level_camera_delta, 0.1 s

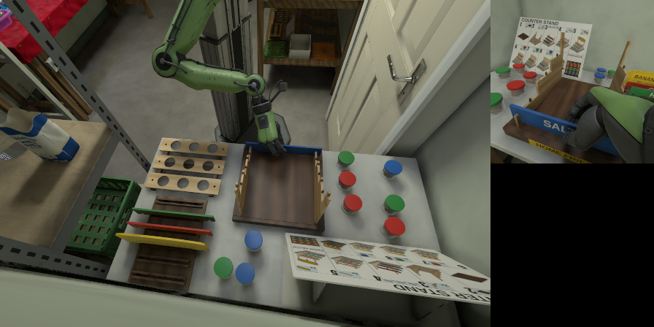R 86 677 473, 44 89 -10, -15 -4 -99, 13, tips 16 34 124, 25 62 125, 7 61 125, -10 41 58. Base. Camera 741, -5 85 52, 100 6 0

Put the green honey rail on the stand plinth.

R500497500500500499502t500498500i499500500m499500501r500499506 B500500500
